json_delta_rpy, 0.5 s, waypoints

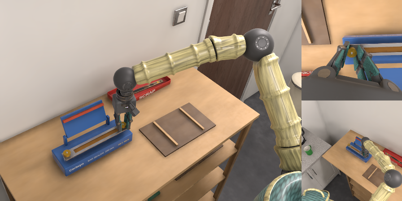R 756 -53 101, 1 0 -100, 59 81 1, 23. Base. Camera 249 663 1054, 35 -64 -68, -83 -55 9

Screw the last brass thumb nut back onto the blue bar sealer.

{"arm": {"position": {"x": -0.4, "y": 1.0, "z": 0.7}, "rotation": {"roll": 0.1, "pitch": 0.2, "yaw": -62.5}, "grip": 0.15}, "base": {"forward": 0.1, "left": 0.0, "turn_left": 0.0}}
